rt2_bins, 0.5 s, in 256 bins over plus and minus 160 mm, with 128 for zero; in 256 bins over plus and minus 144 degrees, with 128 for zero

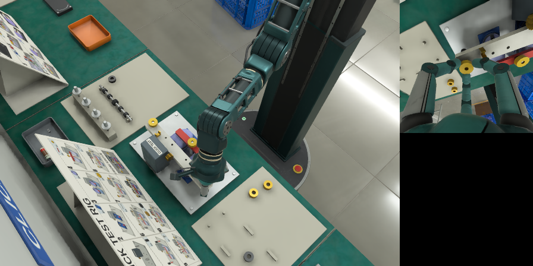R 509 131 95, -8 -7 -99, -77 -63 11, 27, tips 0 -22 152, 19 11 152, -19 11 153. Base. Camera 810 405 1051, -35 -37 -86, -76 65 3

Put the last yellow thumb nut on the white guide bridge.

0 127 128 129 128 128 176 199 128 125 128 131 130 128 125 130 128 128 128 128
